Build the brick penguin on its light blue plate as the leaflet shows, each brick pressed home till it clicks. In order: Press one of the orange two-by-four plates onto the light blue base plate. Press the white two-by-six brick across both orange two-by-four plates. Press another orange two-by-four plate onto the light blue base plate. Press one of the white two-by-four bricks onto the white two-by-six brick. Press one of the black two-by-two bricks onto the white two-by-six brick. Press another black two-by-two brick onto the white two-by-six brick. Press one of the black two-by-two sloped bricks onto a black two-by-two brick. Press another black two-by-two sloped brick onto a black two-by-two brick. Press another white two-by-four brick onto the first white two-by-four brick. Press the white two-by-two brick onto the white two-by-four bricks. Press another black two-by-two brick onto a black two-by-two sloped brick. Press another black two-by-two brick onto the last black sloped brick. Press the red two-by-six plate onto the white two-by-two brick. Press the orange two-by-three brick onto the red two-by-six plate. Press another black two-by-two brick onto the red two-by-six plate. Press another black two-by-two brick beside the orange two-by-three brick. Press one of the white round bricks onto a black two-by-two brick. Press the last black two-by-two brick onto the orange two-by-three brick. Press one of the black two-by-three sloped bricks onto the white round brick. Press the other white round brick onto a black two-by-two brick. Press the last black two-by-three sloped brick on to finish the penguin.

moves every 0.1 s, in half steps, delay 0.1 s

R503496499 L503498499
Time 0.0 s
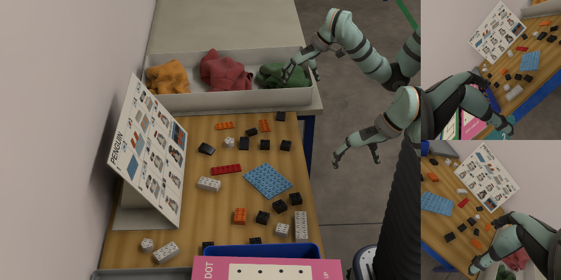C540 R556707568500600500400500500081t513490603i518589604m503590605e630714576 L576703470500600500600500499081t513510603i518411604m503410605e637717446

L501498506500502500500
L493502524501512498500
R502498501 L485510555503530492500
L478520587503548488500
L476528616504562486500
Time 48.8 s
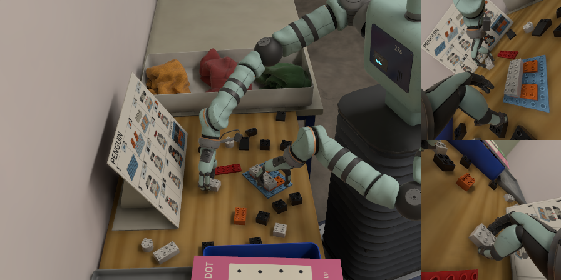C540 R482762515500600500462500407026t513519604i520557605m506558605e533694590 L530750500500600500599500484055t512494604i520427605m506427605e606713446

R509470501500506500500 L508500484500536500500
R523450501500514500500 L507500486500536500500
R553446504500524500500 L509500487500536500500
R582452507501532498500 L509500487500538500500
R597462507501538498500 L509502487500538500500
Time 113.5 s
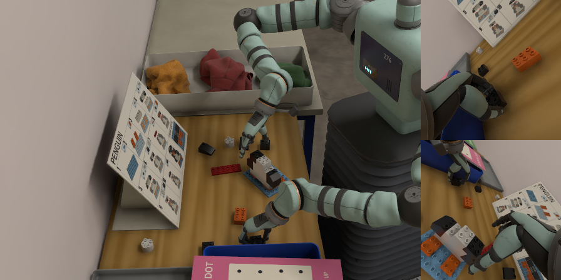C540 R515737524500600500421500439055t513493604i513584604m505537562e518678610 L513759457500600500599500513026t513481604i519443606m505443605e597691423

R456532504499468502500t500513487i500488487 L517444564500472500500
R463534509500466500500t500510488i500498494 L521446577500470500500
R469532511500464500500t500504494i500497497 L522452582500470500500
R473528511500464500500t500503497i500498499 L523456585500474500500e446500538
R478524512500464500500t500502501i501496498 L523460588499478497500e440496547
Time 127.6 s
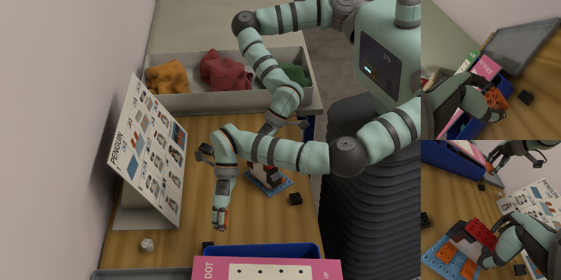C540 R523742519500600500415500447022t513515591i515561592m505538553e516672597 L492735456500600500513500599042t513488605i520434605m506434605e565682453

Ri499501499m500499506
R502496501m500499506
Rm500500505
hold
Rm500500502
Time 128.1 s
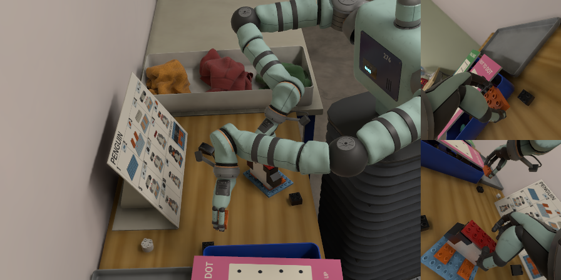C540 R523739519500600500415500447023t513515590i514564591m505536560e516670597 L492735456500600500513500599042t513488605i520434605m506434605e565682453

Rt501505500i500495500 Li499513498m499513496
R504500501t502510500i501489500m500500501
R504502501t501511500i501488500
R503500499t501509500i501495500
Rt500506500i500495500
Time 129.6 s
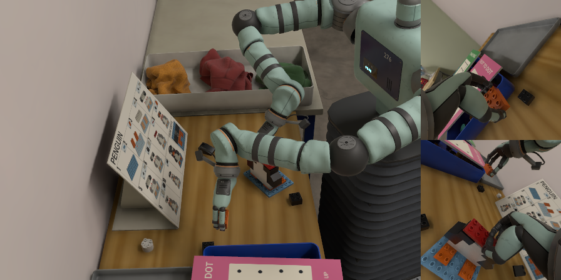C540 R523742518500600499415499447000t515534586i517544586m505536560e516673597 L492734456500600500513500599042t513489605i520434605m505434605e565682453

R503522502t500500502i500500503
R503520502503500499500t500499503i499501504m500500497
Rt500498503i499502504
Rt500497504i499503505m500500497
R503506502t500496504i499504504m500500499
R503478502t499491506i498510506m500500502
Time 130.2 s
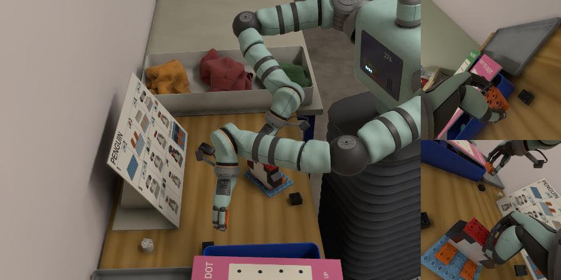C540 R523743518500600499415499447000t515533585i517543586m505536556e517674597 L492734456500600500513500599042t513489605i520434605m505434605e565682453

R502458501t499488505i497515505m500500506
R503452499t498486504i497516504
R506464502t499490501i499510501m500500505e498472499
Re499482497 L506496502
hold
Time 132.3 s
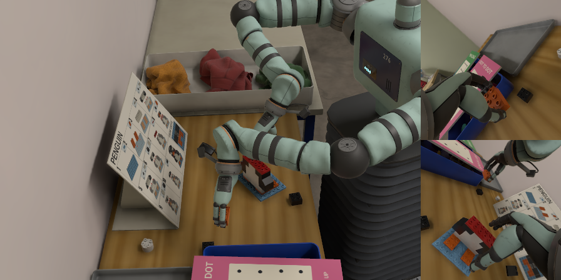C540 R523733521500600500418500442073t513496605i520581607m505582605e516666599 L493732459500600500518500598042t513489605i520434605m505434605e566682452

R510486574500466500500t500504500i500494499m500495500 L549478585500532500500
R512492583500464500500t500504500i500498500m500496500 L550486594500536500500
R510498582500464500500t500503500i500501500m500499500 L552492595499536497500
R510506579501464498500t500511500i500498500m500496500 L552496595499534497500
R509516576501464498500t500502500i499500500m500499500 L550498594501534498500
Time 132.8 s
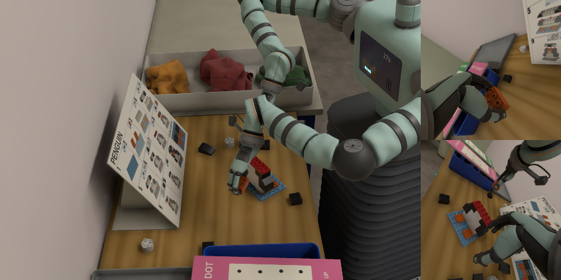C540 R526731542500600500442500419056t513505605i520575606m505574605e522662626 L506729483500600499548501588042t513489605i520434605m505434605e568680448

R509534566500462500500t500509500i499495500m500495500 L552502595501536498500
R508552553500462500500t500496500i500499500m500501500 L552506595501536498500
R506564538500464500500 L552510592501536498500
R504570522502464501500e493514493 L549512588501534498500
R504562512503468499500 L542516574503528499500
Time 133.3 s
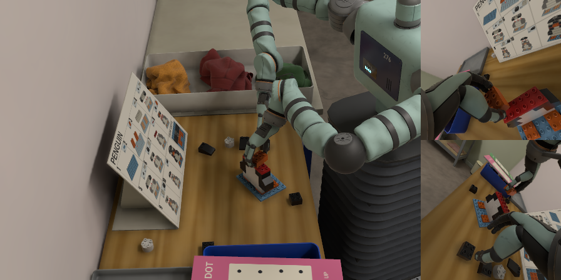C540 R527745557500600499473499404052t513508605i520572606m505572605e531663643 L520731509500600499574500567042t513489605i520434605m505434605e564681454

R502546504501476498500 L534516554502522501500e497530527
R503524499500488500500 L520508528500512500500
L507500507501504498500
hold
hold
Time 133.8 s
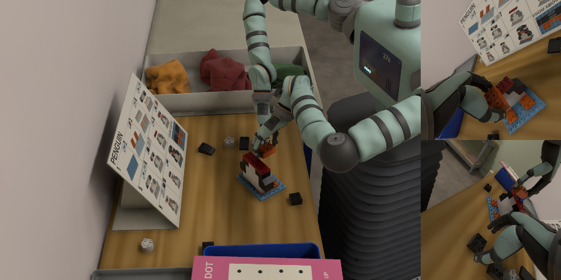C540 R527754558500600500488500401054t513506605i520573606m505573605e529665639 L525734519500600500583500556042t513489605i520434605m505434605e563686460

L503498499
hold
R502508497t500504500i500496500m500495500
R502530497
R504538498m500495500
R503528499t500504500i500496500m500495500
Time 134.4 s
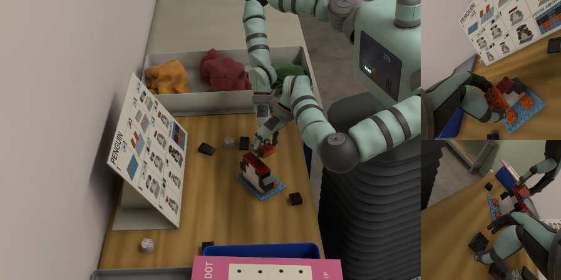C540 R527756558500600500488500401051t513507605i520571606m505571605e528668639 L525734519501600500583499556042t513489605i520434605m505434605e563686460

R503516499t500504500i500495500m500495500
Ri500495500m500495500
Rt500504500i500495500m500495500
Rt500504500i500494500m500495500
Rt500504500i500494500m500495500
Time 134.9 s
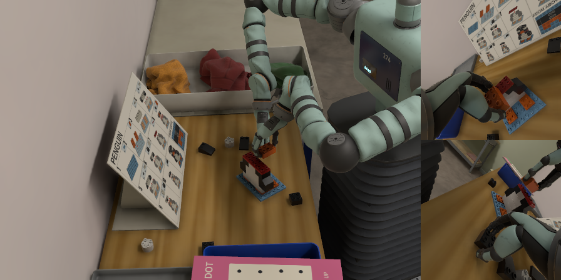C540 R527762558500600500488500401037t513513605i520564606m505562605e528672638 L525734519501600500583499556042t513489605i520434605m505434605e563686460

Rt500505500i500494500m500495500
Rt500505500i500494500m500495500
Rt500501500i500498500m500499500
Rt501510498i499495498m500496498
Rt501520495i499491497m500492497
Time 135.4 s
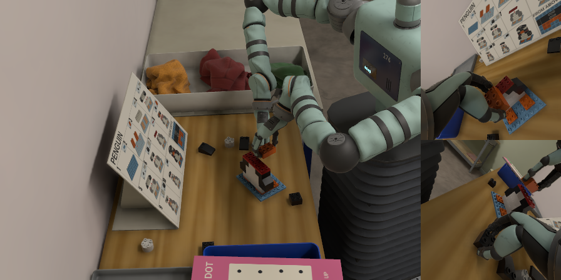C540 R527762558500600500488500401029t513516605i520557606m505557606e528672638 L525734519501600500583499556042t513489605i520434605m505434605e563686460

Rt502526492i498488496m499489495
L496494495
Rt502525492i498486496m499488495 L486490488499502502500t501474494m499513497
L479494484499504502500
L478500483502504501500
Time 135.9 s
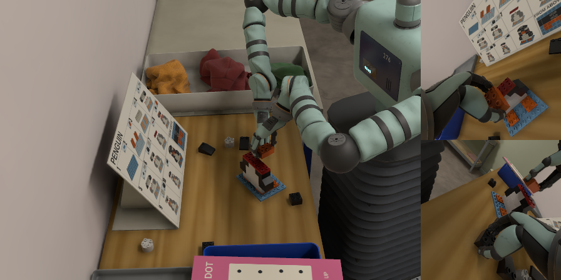C540 R527762558500600500488500401026t513518604i519557605m505557605e528672638 L523733518500600500583500556042t513489605i520434605m505434605e563686459

L483502486502504501500
L493500493
hold
hold
L503504499
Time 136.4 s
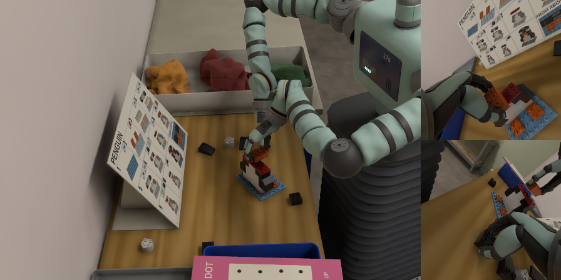C540 R527762558500600500488500401026t513518605i520557605m505557605e528672638 L519734515500600500585500553042t513488605i520434605m505434605e564688458

L504512498
L504512498
L501508498
L503506499
L503506499
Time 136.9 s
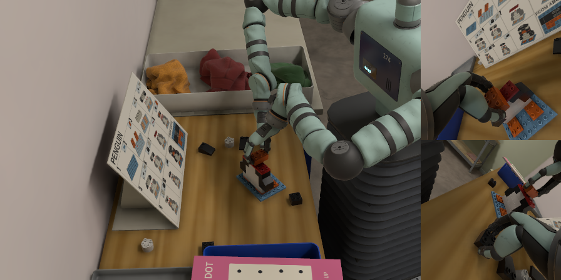C540 R527762558500600500488500401026t513518605i520557605m505557605e528672638 L519737515500600500585500553042t513488605i520434605m505434605e565690458

L503514499
L503524499
L504520498
hold
hold
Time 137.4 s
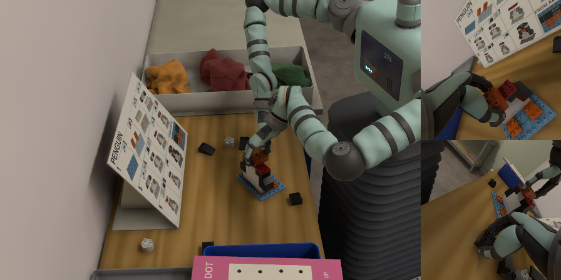C540 R528762558500600500488500401026t513518605i520557605m505557605e528672638 L519739515499600500585501553042t512488604i520434605m505434605e566691458

hold
L503506499t502480497i499510499m500509498
L503496499t500493500i500503500m500503500
L504496498t500501500i500499500m500499500
R503492499 L504496498t500501500i500499500m500499500
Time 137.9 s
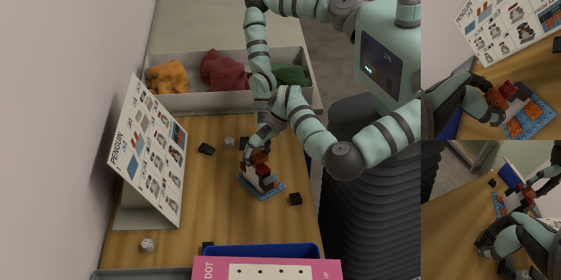C540 R527762558500600500488500401026t513518605i520557605m505557605e528672638 L519738515500600500585500553043t512489604i520434605m505434605e565691458

R503474495500506500500 Lt500501500i500498500m500498500
R499454490500514500500 L506492499t500501500i500497500m500498500
R494444477500524500500 L506472499500502500500t500505500i500494500m500494500
R488440461500534500500 L508450496500506500500t500504500
R483442450500538500500 L523438484500516500500t500503500
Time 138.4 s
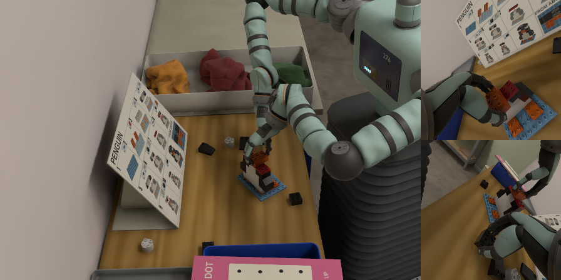C540 R526754555500600500477500403026t513518605i520557605m505557605e529670640 L519736515500600500585500553049t512492605i520430605m505431605e565689457

R481444446502536501500 L543436468500524500500i500499500
R482446445502536501500 L562454455500526500500t501500500m501500500
R480450443499538502500 L572478447500524500500e551502428
R480452441499538502500 L573508448498520499500t500499500
R478456440499538502500e471486428 L567534453498518499500
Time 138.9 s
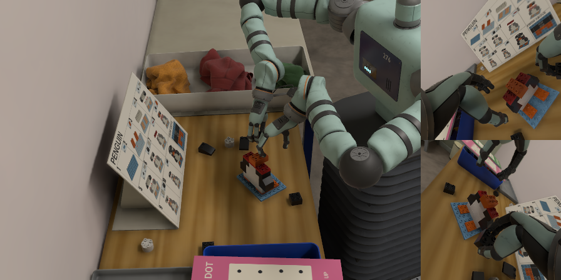C540 R521740542500600501447501415026t513518605i520557605m505557605e523669629 L529724508499600500593501537056t513495605i520427605m505427605e572683442

R476462438500536500500 L552558462501516498500
R476468438500536500500 L538576472501514498500
R481482446499532502500 L526586483498512499500
R486496459499524502500 L516586491500510500500
R492500480 L509574497500506500500
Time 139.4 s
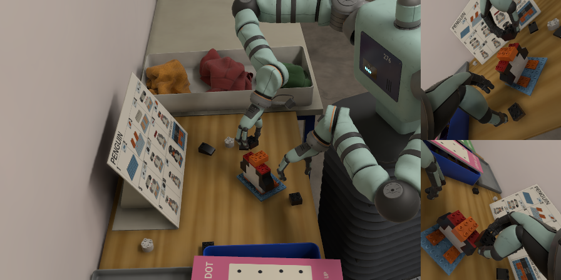C540 R514731524500600500419500441026t513518605i520557605m505557605e517667609 L544741497500600500598500520055t512495605i520427605m506427605e590697430

R498498496 L504556501
R503496502499500502500 L502530504
R503498502
hold
hold
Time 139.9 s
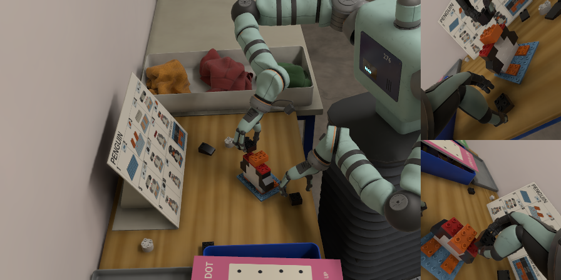C540 R512731521500600500417500445026t513518605i520557605m505557605e516667605 L545754496500600500598500518055t512495605i520427605m506427605e595704431

hold
hold
R501496503
R501498503
hold
L500496500
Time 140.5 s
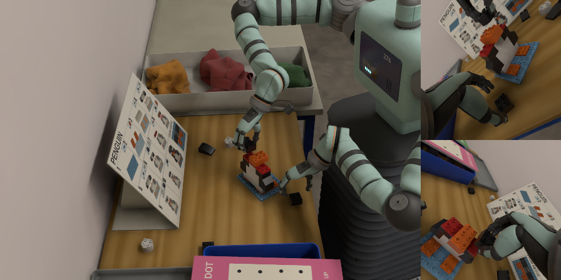C540 R512731521500600500417499445026t513518605i520557605m505557605e516667605 L545754496500600500598500518055t512495605i520427605m506427605e595704431

R502496501
L502498501
R503498502 L502510501500502500500t500495500i500504500m500505500
R506500502 L502530501e504508505
R506510502 L502536501i500505500m500505500e504510505
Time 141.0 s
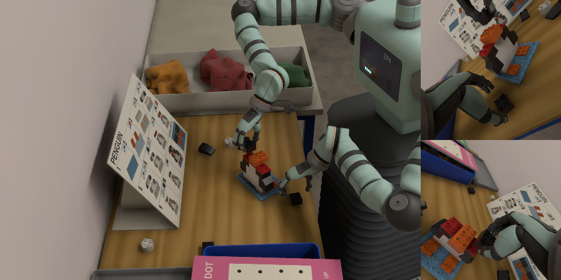C540 R512731522500600500417500445026t513518605i520557605m505557605e516667606 L545755496500600500599500517054t512494605i520427605m506428605e595704431

R504524501 L503528502t500496500i500505500m500505500e504510505
R504528498 L503518502t500496500i500505500m500505500
R504518498 Lt500496500i500505500m500505500
R503510499 Lt500496500i500505500m500505500
R503506502 Lt500496500i500505500m500505500
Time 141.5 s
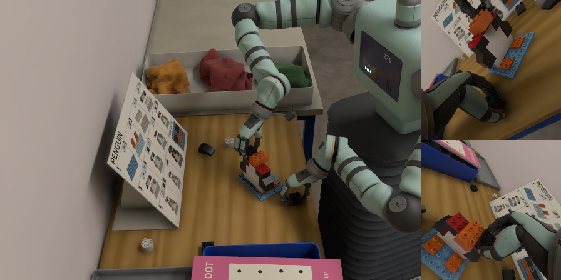C540 R513737521500600500417500445026t513518605i520557605m505557605e517671604 L545762496500600500599500517039t513487605i520435605m506436605e596706432

R503508502 Lt500496500i500506500m500505500
R502516501 Lt500496500i500506500m500505500
R502518501501500498500 Lt500495500i500506500m500505500
Lt500499500i500501500m500501500
Lt501490498i499504499m500503499
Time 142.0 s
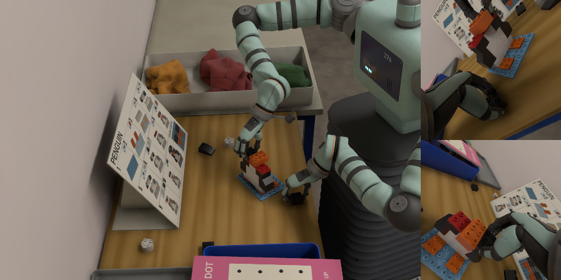C540 R513739521500600500417499445026t512518604i519556605m505557604e517673604 L545762497500600500599500517029t513484605i520442606m506442605e596706432

Lt502480495i499508497m499507497
Lt502474492i498512496m499511495
hold
R503510502t502519495i499490497m500491497 Lt502475492i498513496m500512495
R503504502t501507499i500497499m500497499 Lm500512496
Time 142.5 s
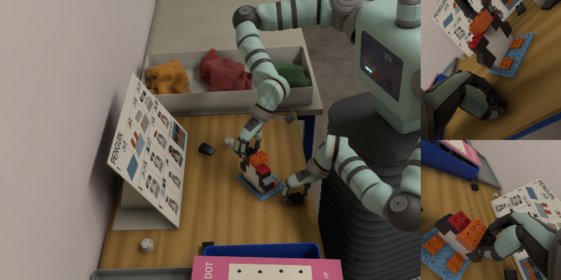C540 R513739521500600500417500445026t512518604i519556605m505556604e517673604 L545762497500600500599500517026t513481604i520443605m505443605e596706432

R503496502t500499500i500501500m500501500 L500494500
R503496502t500499500i500501500m500501500 L500472500500496500500
Rt500498500i500501500m500501500 L502448501499492502500
R503496502t500498500i500502500m500502500 L501426503499488502500e480478501
R503492502t500495500i500507500m500506500 L497410505500484500500e468470505
